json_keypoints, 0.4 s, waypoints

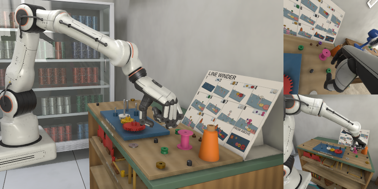R 442 -500 93, 0 2 -100, 68 -74 -2, 24, tips 23 34 155, 24 97 157, 9 62 105, -14 58 94, -30 56 85. Base. Camera -91 -1173 389, 55 81 -20, 83 -56 2
{"arm": {"points": [442.6, -502.7, 212.7, 427.3, -483.9, 93.1, 456.8, -516.0, 92.3], "thumb": [23.2, 34.2, 155.0], "index": [23.7, 96.7, 156.6], "middle": [8.7, 61.5, 105.4], "ring": [-13.9, 57.5, 93.8], "little": [-30.0, 55.7, 84.8]}, "base": [0.0, 0.0, 0.000]}

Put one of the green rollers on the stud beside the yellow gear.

{"arm": {"points": [440.0, -535.6, 180.9, 426.7, -519.0, 61.1, 452.2, -551.0, 60.8], "thumb": [24.1, 36.4, 154.8], "index": [23.5, 96.2, 156.5], "middle": [8.3, 62.1, 106.0], "ring": [-13.9, 57.6, 93.3], "little": [-30.4, 55.8, 84.0]}, "base": [-0.1, 0.1, 0.000]}
